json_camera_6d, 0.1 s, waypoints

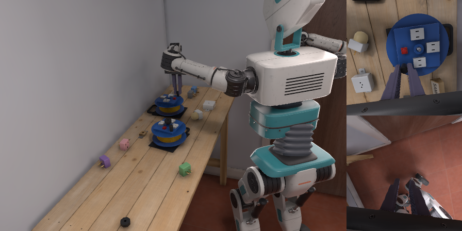R 676 -182 1600, 7 88 47, 70 29 -65, 25. L 27 -140 1698, 7 88 47, -93 -11 34, 17. Base. Camera 794, -7 -88 -47
{"right": {"position": [0.676, -0.182, 1.600], "rotation": [0.714, -0.371, 0.594, 0.697, 0.293, -0.654], "gripper": 0.025}, "left": {"position": [0.027, -0.140, 1.698], "rotation": [-0.354, 0.460, -0.814, -0.933, -0.113, 0.342], "gripper": 0.017}, "base": [0.000, 0.000, 0.000]}

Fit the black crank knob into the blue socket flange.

{"right": {"position": [0.676, -0.182, 1.600], "rotation": [0.716, -0.366, 0.594, 0.695, 0.296, -0.656], "gripper": 0.025}, "left": {"position": [0.028, -0.132, 1.702], "rotation": [-0.364, 0.460, -0.810, -0.929, -0.119, 0.350], "gripper": 0.000}, "base": [0.000, 0.000, -0.001]}
